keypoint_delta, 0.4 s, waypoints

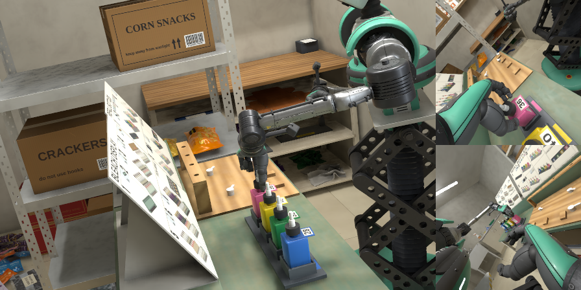R 286 524 1657, 45 1 -89, -89 1 -45, 51, tips 15 14 124, 24 80 126, 6 80 125, -10 40 66, -21 39 60. L 17 579 1247, -4 100 1, -2 1 -100, 46, tips 15 -15 124, 24 -76 125, 6 -76 125, -10 -41 60, -22 -40 54. Base. Camera 707, -6 34 94, 99 17 0

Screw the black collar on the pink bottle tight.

R500500500496500498504500503t500500500i500500500m499499500r500500500l500500500 L499499508549500516456501466t500500501i500499500m500499501r500502504l500500504 B500500500
